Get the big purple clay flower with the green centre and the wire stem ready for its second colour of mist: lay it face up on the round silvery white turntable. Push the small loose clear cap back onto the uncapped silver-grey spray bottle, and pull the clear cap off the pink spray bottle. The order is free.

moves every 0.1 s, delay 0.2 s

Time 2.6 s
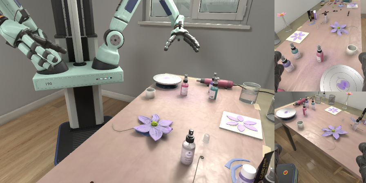C525 R426540410581557514516501401152t500408677i515590678m485590678e332453466 L566552517495549413400503507153t500592677i515409678m485409678e510455557

hold
R506502502t500504500i500497500m500497500 L499502495502500499500t500496500i500504500m500504500
R514506506500499500500t500507500i500493500m500493500 L498504486504500497500t500493500i500508500m500508500
R525510511500497499500t500510500i500490500m500490500 L497507476506500495500t500490500i500510500m500510500
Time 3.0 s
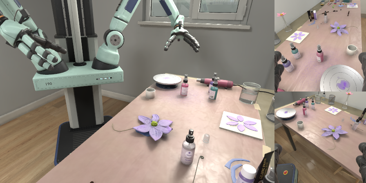C525 R427540410581556514516501401152t500409677i515589678m485589678e333453466 L566552517496550414400504507153t500591677i515411678m485411678e509455556

R534513514500497499500t500510500i500490500m500490500 L495510470509500494500t500490500i500510500m500510500
R540515517500497499500t500509500i500490500m500490500 L494512464511500493500t500491500i500510500m500510500
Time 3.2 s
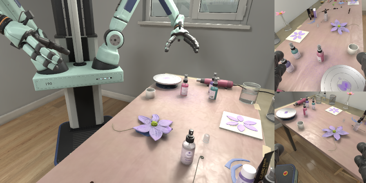C525 R430542412581556515517501402148t500414677i515585679m485585679e333454465 L566553513497552415400506507148t500586677i515416678m485416678e508454556

R544517519501496498500t500507499i500490499m500490499 L494513458513500492500t500493500i500510500m500510500
R546518520501496498500t500506499i500490499m500490499 L494513455514500491500t500494500i500510500m500510500
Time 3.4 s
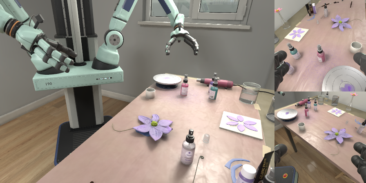C525 R440545416581556517520501402132t500422677i515576679m485576679e338455460 L565557504500560420401511509132t500578677i515424678m485424678e503451553

R548519520500496498500t500506500i500490500m500490500 L493513455514500490500t500494500i500511500m500511500
R548518521500496498500t500507500i500490500m500490500 L493513460512500491500t500493500i500511500m500511500
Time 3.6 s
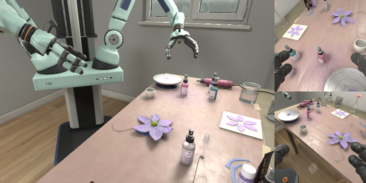C525 R447548420581554520523501403124t500425677i515571678m485571678e340456458 L564559497502566425402515510125t500575677i515429678m485429678e501450552

R547518520500497498500t500508500i500489500m500489500 L494511465511499492500t500493500i500511500m500511500
R547518520500497498500t500508500i500488500m500488500 L496509472509499494500t500492500i500511500m500511500
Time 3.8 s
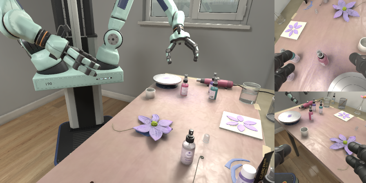C525 R460553425581553524527501404112t500430677i515564678m485564678e349460450 L562563486508573433403521512111t500570677i515437678m485437678e497449550

R547518520500496498500t500508500i500488500m500488500 L497506478506500495500t500492500i500511500m500511500
R548518520500496498500t500508500i500495500m500495500 L498504487504500497500t500491500i500511500m500511500
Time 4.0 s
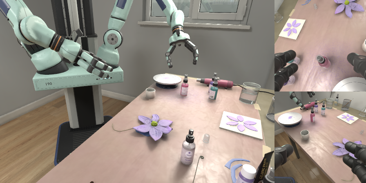C525 R470557430581552526530501405099t500435677i515557678m485557678e355463445 L561565480511578438404525513100t500566677i515443678m485443678e496448549

R548518520500497499500t500509500i500495500m500495500 Lt500491500i500512500m500512500
R548517520500497498500t500509500i500497500m500497500 Lt500491500i500512500m500512500
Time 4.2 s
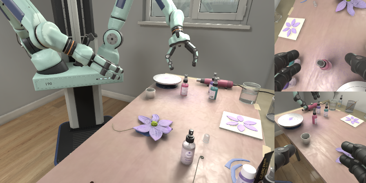C525 R480561434581551529533501406089t500440677i515551678m485551678e362467440 L561566477513579440405526514088t500561677i515450678m485450678e497448549

R548517520500497498500t500503500i500499500m500499500 L500500500t500491500i500512500m500512500
R548518519500496498500t500504500i500493500m500493500 Lt500491500i500512500m500512500
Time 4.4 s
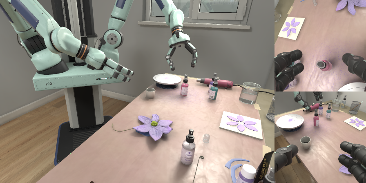C525 R488564438580551531535502406084t500444677i515550678m485550678e366469439 L561566477513579441405527514079t500556677i515455678m485455678e497448549

R548518520500496498500t500501500i500499500m500499500e542524492 Lt500490500i500506500m500506500
R547518520500497498500 Lt500489500i500505500m500505500
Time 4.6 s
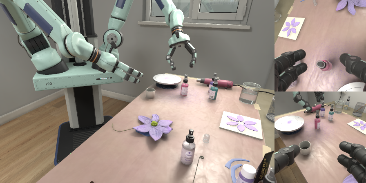C525 R498568442580550534538501407080t500447677i515549678m485549678e374474435 L561566477513579441405527514066t500551677i515462678m485462678e497448549

R547518520500497498500t500508499i500496499m500496499 Lt500489500
R548518519500497498500t500503500i500501500m500501500 Lt500489500
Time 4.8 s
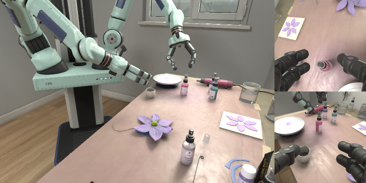C525 R511573448579548537542501409076t500448677i515547678m485547678e388482433 L561566477513579441405527514054t500543677i515467678m485467678e497448549

R548518519500497498500 Lt500496499i500504499m500504499
R548518519500497498500 Lt500492497i500507498m500507498
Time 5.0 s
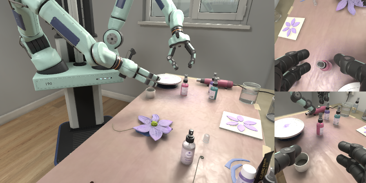C525 R521577452579547539544501410070t500452676i515545678m485545678e397488433 L561566476513579441405527514045t500536677i515469678m485469678e497448549

R548518519500496498500 Lt500498500i500501500m500501500
R545516517500497498500 Li500498501m500498501
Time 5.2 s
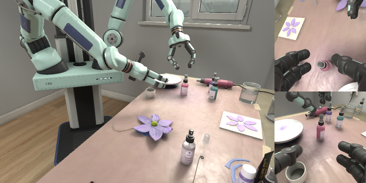C525 R528580456578547541546501411073t500451677i515547678m485547678e402491434 L561566477513579441405527514042t500534677i515471678m485471678e497448549

R540514516500497498500 Lt500501501i500496501m500496501
R531511512500498498500
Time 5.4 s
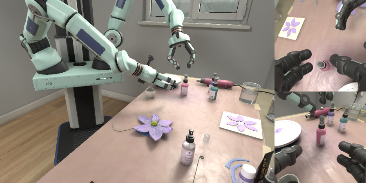C525 R538584460577546544549501413074t500451677i515547678m485547678e411497436 L561566477514579441405527514037t500531676i515473678m485473678e497448549

R523509509
R514505505500500499500
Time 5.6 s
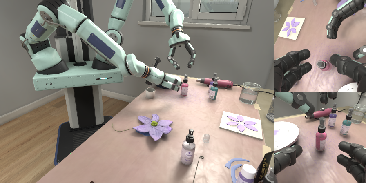C525 R548587464576545546552500414074t500451677i515547678m485547678e422506441 L561566477513579441405527514040t500532677i515470678m485470678e497448549

R506501502
R501500500
